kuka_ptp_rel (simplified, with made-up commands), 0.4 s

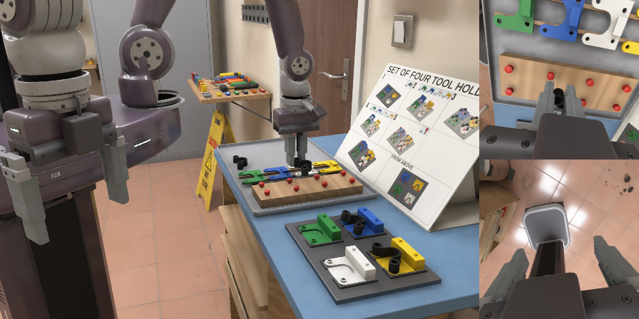R joints -7 -5 23 127 0 35 7, 312 -158 230, 0 0 -100, 0 -100 0, 94. L joints 46 21 35 110 -3 14 97, 275 414 88, 0 1 -100, 65 76 1, 16. Torso joints 783. Base. Camera 706 -377 444, -56 74 -37, 81 59 -4

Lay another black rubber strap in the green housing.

L: PTP_REL {A1 -16.84, A2 0.11, A3 0.11, A4 -0.44, A5 -0.53, A6 0.28, A7 17.35}
L: GRIP(16.1)
